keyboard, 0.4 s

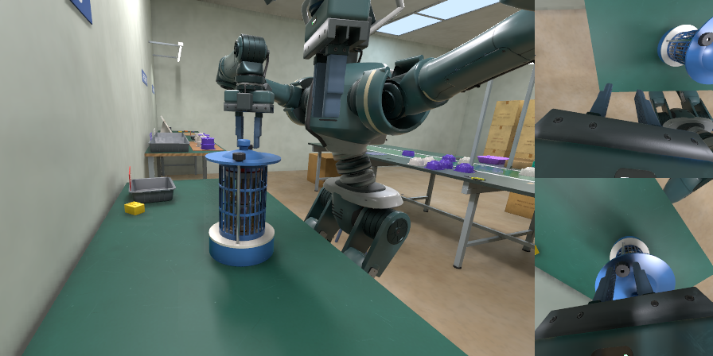R -44 66 632, 0 100 0, 97 0 -23, 31. L 79 -13 366, 0 100 0, -10 0 99, 40. Base. Camera 320, 1 24 97, 100 -4 0

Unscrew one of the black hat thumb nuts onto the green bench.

R> w1 e22
